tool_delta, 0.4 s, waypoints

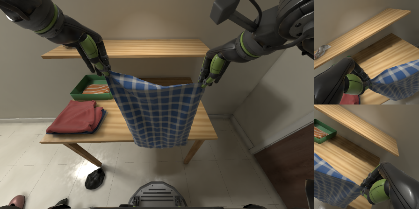R 147 192 286, -18 98 1, 0 -1 100, 0, tips 15 34 124, 22 47 124, 4 45 125, -12 47 122, -28 49 109. L -147 154 285, 21 98 -1, -1 -1 -100, 0, tips 15 -42 124, 17 -51 126, 4 -45 125, -13 -47 122, -27 -49 110. Base. Head 0 46. Camera 605, 0 72 70, 100 0 0

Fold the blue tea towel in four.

R500528502501500500500t502522491i497488494m501494497r500500500l500501500 L500472502t503476489i502515495m500506498r500499500l500499500 B500500500
